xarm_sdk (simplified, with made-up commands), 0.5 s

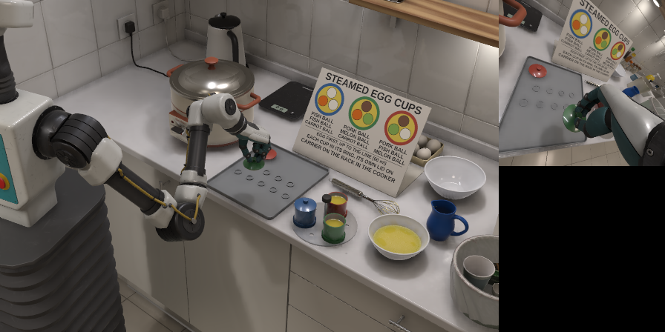R 450 -415 142, -1 0 -100, 76 -65 0, 7, tips 15 36 124, 24 59 125, 6 57 125, -10 41 57, -22 41 52. Base. Camera -952 -1046 1236, 73 34 -59, 42 -91 0
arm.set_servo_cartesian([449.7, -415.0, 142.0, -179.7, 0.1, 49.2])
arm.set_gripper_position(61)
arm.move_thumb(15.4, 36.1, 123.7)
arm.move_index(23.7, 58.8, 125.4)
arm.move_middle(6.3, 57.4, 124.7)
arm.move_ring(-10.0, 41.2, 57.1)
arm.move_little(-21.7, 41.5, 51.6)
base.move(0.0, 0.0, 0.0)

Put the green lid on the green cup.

arm.set_servo_cartesian([472.7, -534.8, 142.2, -179.7, 0.2, 29.9])
arm.set_gripper_position(0)
arm.move_thumb(16.4, 47.6, 119.7)
arm.move_index(22.7, 53.2, 122.9)
arm.move_middle(6.3, 52.9, 123.2)
arm.move_ring(-10.4, 42.7, 56.0)
arm.move_little(-21.5, 41.8, 51.1)
base.move(0.0, -0.1, 0.0)
